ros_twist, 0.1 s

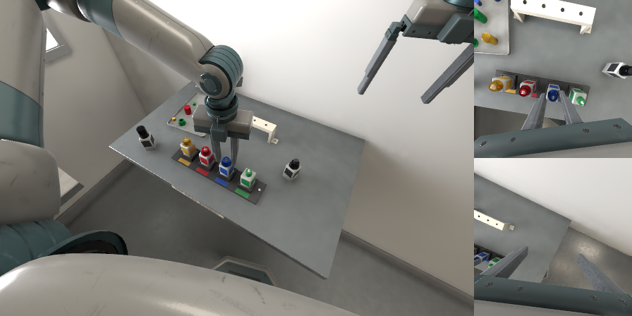R 584 -242 268, 0 0 -100, 0 -100 0, 128. L 427 126 92, 0 0 -100, 4 -100 0, 35. Base. Camera 127 17 537, 56 14 -81, 25 -97 0

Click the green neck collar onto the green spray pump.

right_twist: {linear: {x: 0.000, y: 0.000, z: 0.000}, angular: {x: 0.00, y: 0.00, z: 0.00}}
right_gripper: {position: 0.128}
left_twist: {linear: {x: 0.051, y: 0.068, z: 0.082}, angular: {x: 0.00, y: 0.00, z: 0.00}}
left_gripper: {position: 0.035}
cmd_vel: {linear: {x: 0.000, y: 0.000}, angular: {z: 0.00}}
